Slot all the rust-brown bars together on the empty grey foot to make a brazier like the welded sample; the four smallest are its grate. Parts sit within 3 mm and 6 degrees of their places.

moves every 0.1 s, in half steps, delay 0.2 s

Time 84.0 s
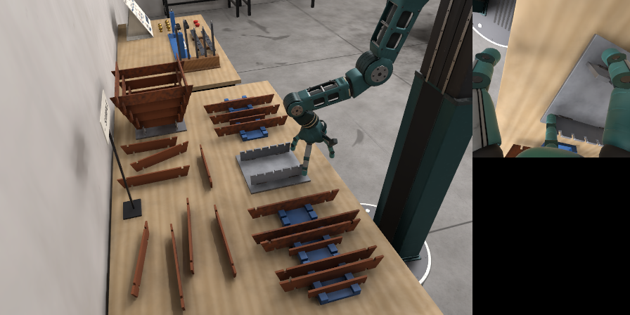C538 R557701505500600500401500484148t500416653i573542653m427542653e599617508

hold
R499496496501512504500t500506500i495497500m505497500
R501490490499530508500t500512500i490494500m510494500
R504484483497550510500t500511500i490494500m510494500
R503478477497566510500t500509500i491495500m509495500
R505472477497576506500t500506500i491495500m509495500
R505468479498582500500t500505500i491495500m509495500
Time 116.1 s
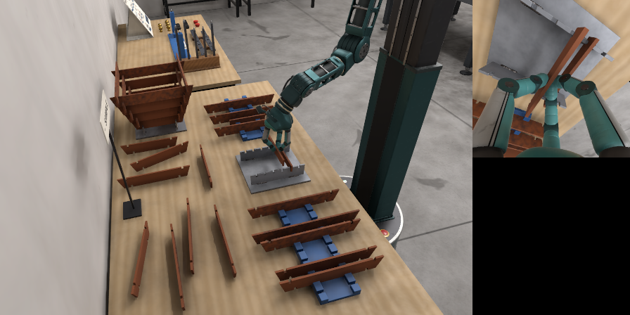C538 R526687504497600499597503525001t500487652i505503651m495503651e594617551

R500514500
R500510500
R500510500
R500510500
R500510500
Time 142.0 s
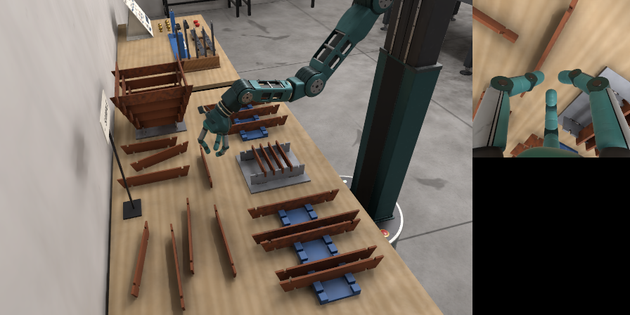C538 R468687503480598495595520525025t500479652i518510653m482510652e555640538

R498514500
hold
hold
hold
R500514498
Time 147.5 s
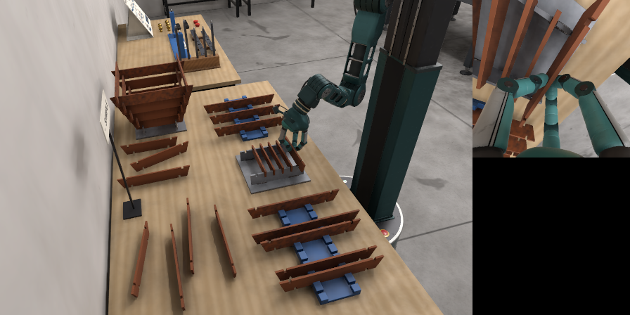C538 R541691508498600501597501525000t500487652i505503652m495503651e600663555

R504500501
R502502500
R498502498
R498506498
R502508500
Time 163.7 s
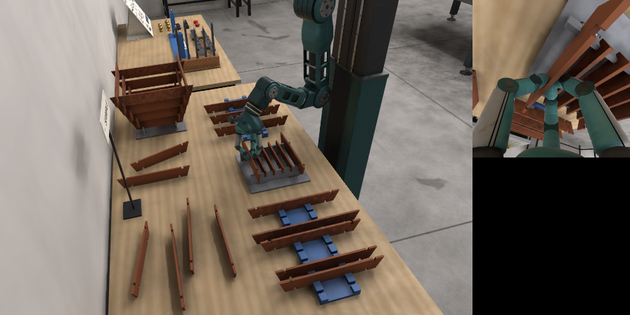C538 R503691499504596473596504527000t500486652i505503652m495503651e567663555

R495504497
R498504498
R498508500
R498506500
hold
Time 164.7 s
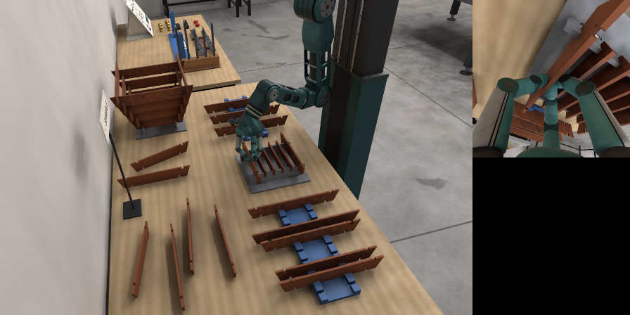C538 R503694499504596473596504527001t500486652i506503653m495503651e568662555

Rt500499499i501501499m499501499
Rt500498499i502501499m498501499
Rt500492500i510506499m490506500
Ri511507499m488507500
Rt500496501i511507500m490506501
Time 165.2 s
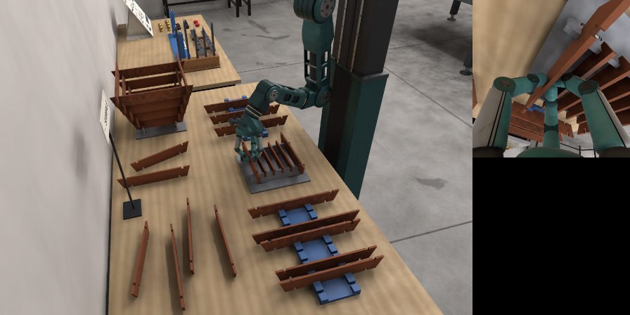C538 R503694499504596473596504527008t500483652i509505652m492505651e568662555

Rt500502500i509505500m496502501
Rt500504500i507504501m500500501
Rt500503500
Ri505503502
hold
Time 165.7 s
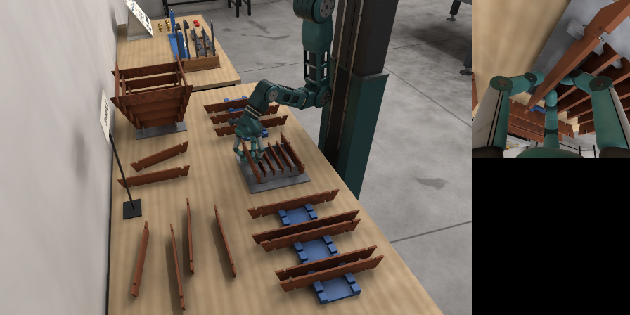C538 R503694498504596473596504527025t500480652i518510651m482510652e568662555

Ri504503503
R504488501
R504464501
R504450501i501500501
R502452500i497498499
R500466500i496497499
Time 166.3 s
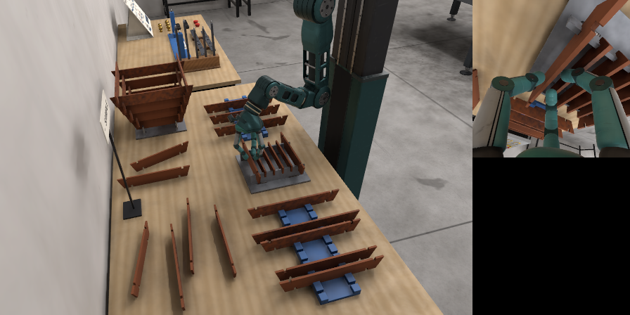C538 R503688499504596473596504527027t500480652i522513653m482510652e566663554

hold
hold
R500500500
hold
B504500500
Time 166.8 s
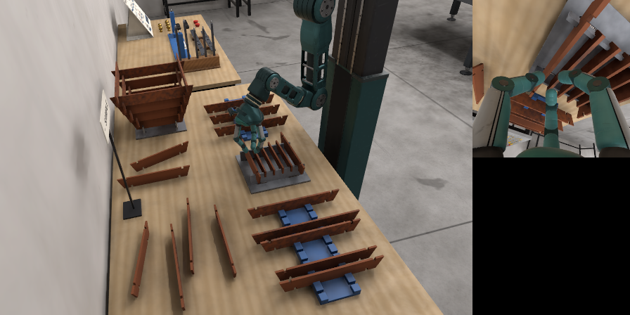C538 R503683499504596473596504527024t500480652i518510652m482510652e563663552

B515500500
B525500500
B527500500
B517500500
hold
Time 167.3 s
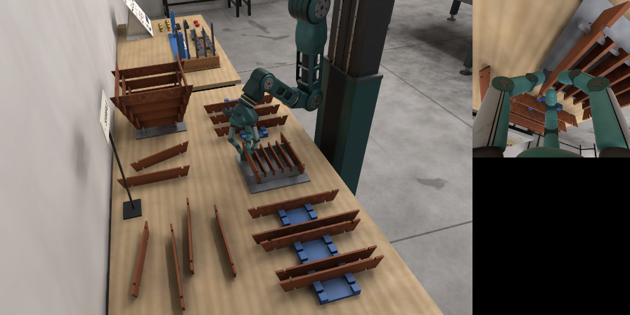C538 R497682496504596473596504527024t500480652i518510652m482510652e558663550

hold
hold
hold
hold
hold
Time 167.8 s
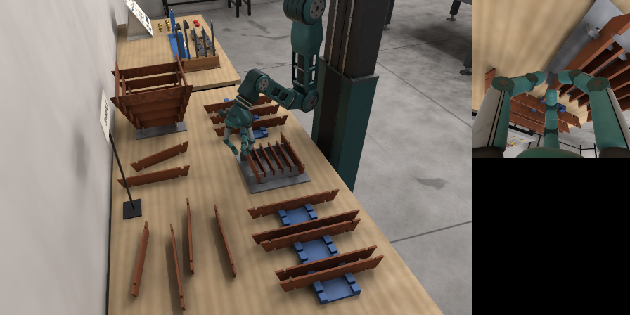C538 R495682496503596473596504527024t500480652i518510652m482510652e554663549

hold
hold
R477500509502512500500
R446502516506526501500
R418504524508538501500
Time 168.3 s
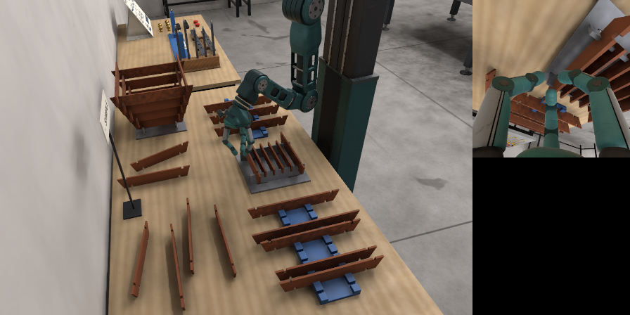C538 R493683496504596473596504526024t500480652i518510652m482510652e554663549

R403504528510546499500
R393502531512550498500
R390502534514552498500
R388502534514554496500
R386502534512554496500
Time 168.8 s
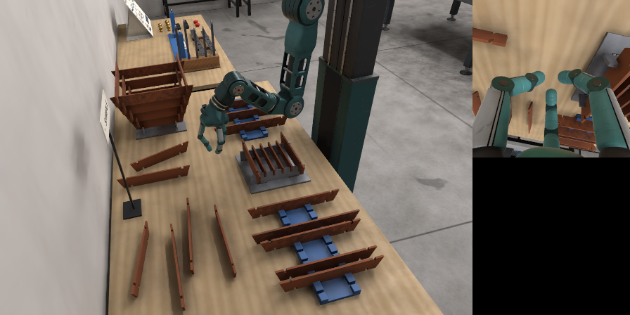C538 R468684503496598482599502486024t500480652i518510652m482510652e539663539

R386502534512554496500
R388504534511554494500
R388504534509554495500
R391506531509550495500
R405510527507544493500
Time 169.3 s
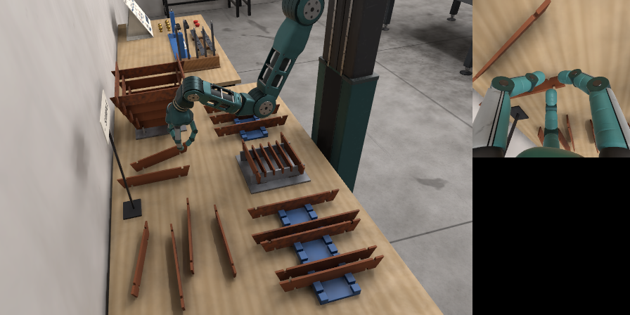C538 R437685513496600494580500440024t500480652i518510652m482510652e513655529

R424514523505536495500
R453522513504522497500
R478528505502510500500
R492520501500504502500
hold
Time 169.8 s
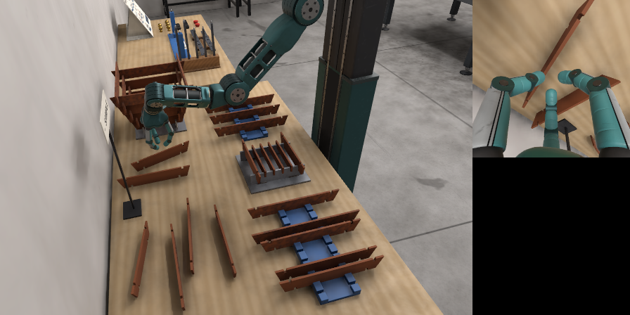C538 R417689519501600500556500417024t500480652i518510652m482510652e490639525

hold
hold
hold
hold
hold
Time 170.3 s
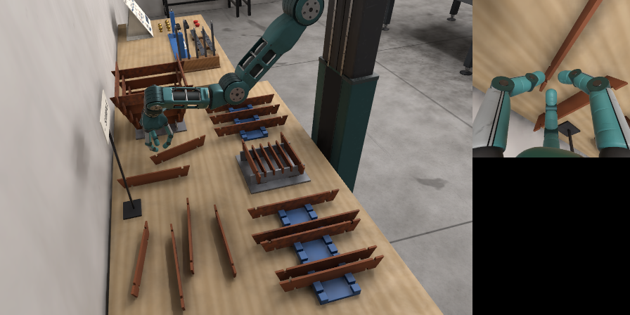C538 R417691519500600500556500417024t500480652i518510652m482510652e489638525

R524498513509500505500t500499500
R548496526516500510500
R567496533522498515500
R572496536524498515500
R556504528518500512500
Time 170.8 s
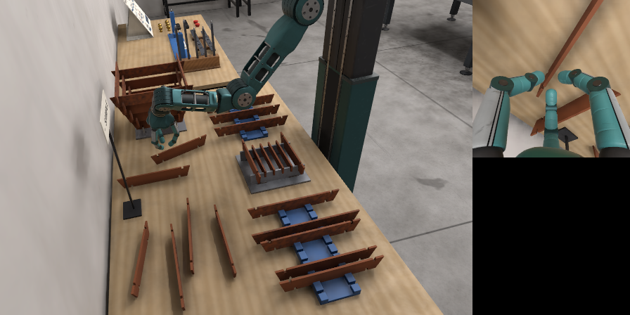C538 R423690523494600508555510417024t500480652i518510652m482510652e495644526

R533512518511500507500
R513510508506500503500
hold
hold
hold
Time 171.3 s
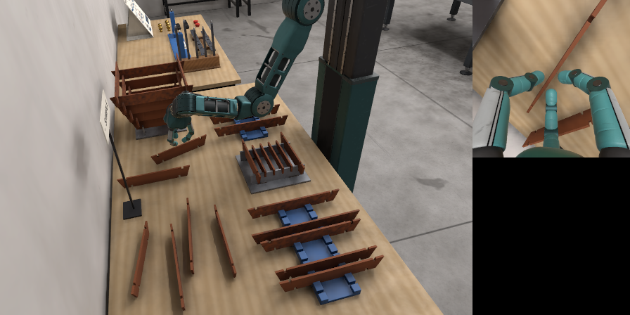C538 R433691529486597520555525420024t500480652i518510652m482510652e510654528

R502516500
R504532499500500498500
R504534499
R500530500
R500526500
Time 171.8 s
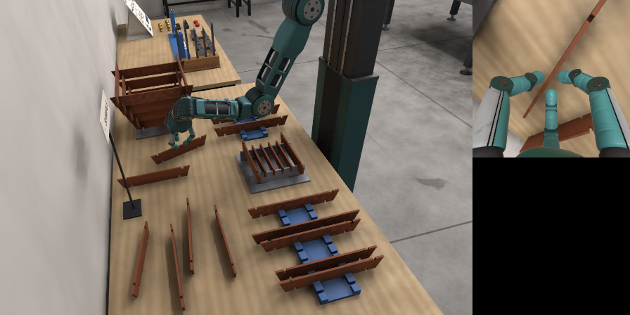C538 R434696529487597520555524420024t500480652i518510652m482510652e511654528

R500520500t500503500i498499500m502499500
R500512500t500505500i496498500m504498500
R500506500i496498500
R500502500t500505500i496497500m504498500
Rt500505500i496497500m504498500
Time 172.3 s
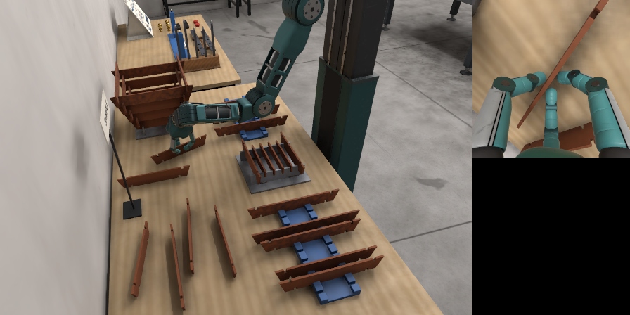C538 R434701529487597520555524420019t500483652i515509653m485509652e512655529

Rt500501500i496497500m504498500
Rt500499500i495497500m504497500
Ri495497500m505497500
Ri495497500m505497500
Ri494497499m505497499
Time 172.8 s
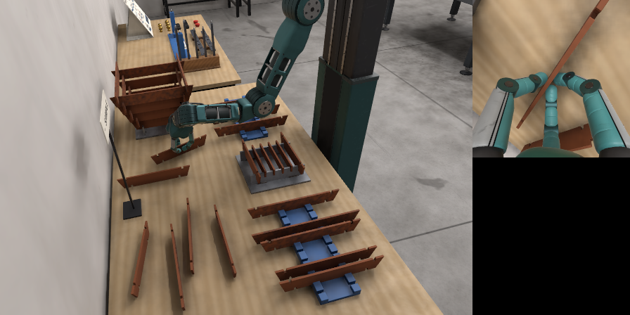C538 R434701529487597520555524420010t500484653i510506653m490506653e512655529

Rt500506497i493496496m506496496
Rt500516492i482489487m517490488
Rt500525486i472484476m527484477
Rt500527483i470482472m530483473
Rt500526484m529483474
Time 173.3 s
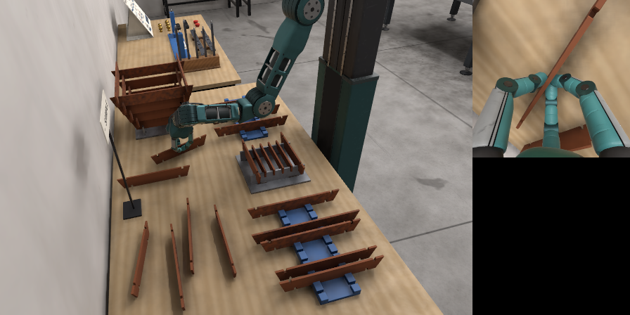C538 R434702529487597520555524420002t500485652i506503652m494503652e512655529

hold
hold
hold
R498464500
R498430500
R500398500
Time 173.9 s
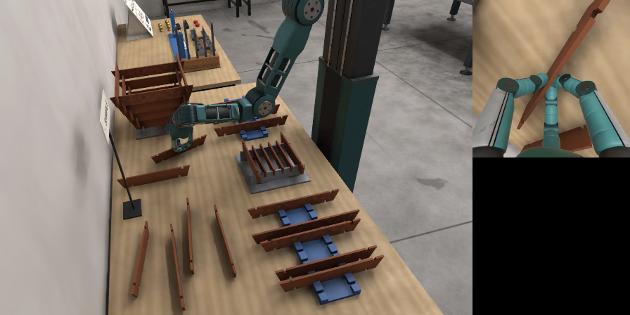C538 R434701529487597520555524420001t500487652i505503652m495503651e512655529

R502380500
R502370500
R500368500
R498366500
R496368501502500502500
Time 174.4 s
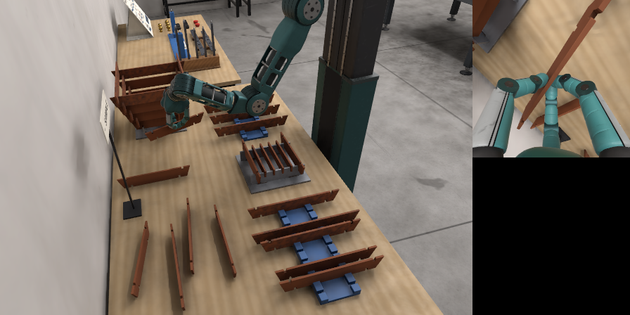C538 R434671529487597520555524420001t500487652i505503652m495503651e506651526

R492382503505496505500
R488400504507494509500
R488420504507496509500
R490438503505496507500
R494464503
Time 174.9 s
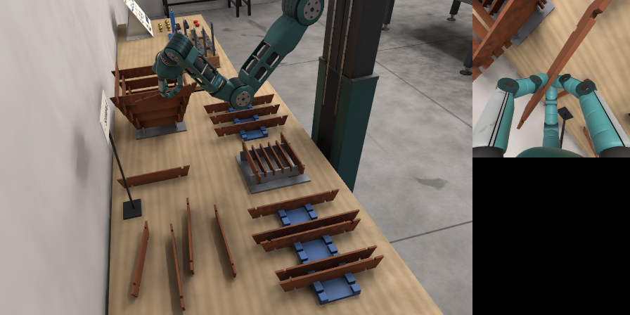C538 R432640529482596523556529422001t500487652i505503652m495503651e493641521

hold
hold
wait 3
R502498498
hold
hold
